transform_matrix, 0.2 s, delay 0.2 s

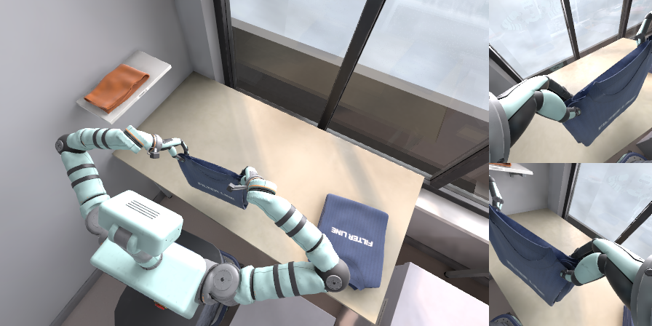R 403 -130 345, -15 43 -89, 98 17 -8, 5, tips 13 32 104, 18 48 104, 3 49 104. L 404 103 345, -16 -44 -89, -98 19 8, 2, tips 12 -31 104, 17 -46 105, 3 -45 104. Base. Camera 109 -308 1151, 40 22 -89, 41 -91 -3
right matrix: -0.115 0.983 -0.147 0.403 0.885 0.168 0.435 -0.130 0.452 -0.080 -0.889 0.345; gripper: 0.005; thumb: 0.013 0.032 0.104; index: 0.018 0.048 0.104; middle: 0.003 0.049 0.104
left matrix: -0.132 -0.979 -0.158 0.404 -0.880 0.189 -0.435 0.103 0.456 0.082 -0.886 0.345; gripper: 0.002; thumb: 0.012 -0.031 0.104; index: 0.017 -0.046 0.105; middle: 0.003 -0.045 0.104
base: 0.000 0.000 0.000

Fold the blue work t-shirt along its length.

right matrix: -0.113 0.983 -0.147 0.403 0.885 0.167 0.434 -0.136 0.451 -0.082 -0.889 0.311; gripper: 0.000; thumb: 0.015 0.045 0.098; index: 0.017 0.040 0.102; middle: 0.003 0.046 0.103
left matrix: -0.133 -0.978 -0.159 0.405 -0.880 0.190 -0.435 0.098 0.455 0.082 -0.887 0.311; gripper: 0.000; thumb: 0.015 -0.047 0.098; index: 0.016 -0.035 0.100; middle: 0.004 -0.042 0.103
